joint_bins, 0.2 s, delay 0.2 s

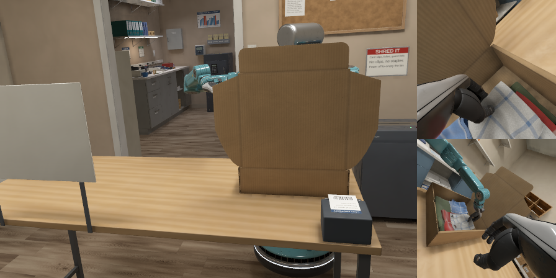R joints 118 106 -88 138 105 -55 -5, 374 -311 242, 21 16 -97, 76 59 26, 36, tips 15 22 124, 21 72 125, 4 72 125. L joints 93 -6 -93 56 63 -74 68, 587 -72 57, -21 0 -98, -98 0 21, 0, tips 16 -43 122, 20 -57 125, 4 -55 124. Torso joints 256. Base. Camera 1844 25 536, -93 -25 -27, -24 97 -7

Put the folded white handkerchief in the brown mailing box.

128 128 128 128 128 128 128 95 128 128 128 128 128 128 128 128 128 128 131 128 135 127 126 132 21 127 141 131 129 118 130 128 120 130 128 128 128 128
